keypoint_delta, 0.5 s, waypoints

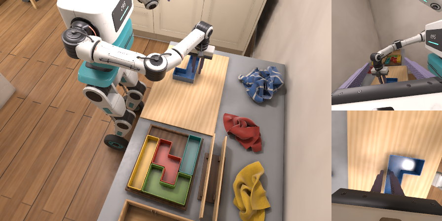R 167 891 794, 0 100 0, -96 0 28, 24. L 86 601 988, -1 10 -99, -100 7 1, 128. Base. Camera 935, 0 85 52, 100 0 0

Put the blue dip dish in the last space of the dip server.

R500500500477500507522500493 L500500500
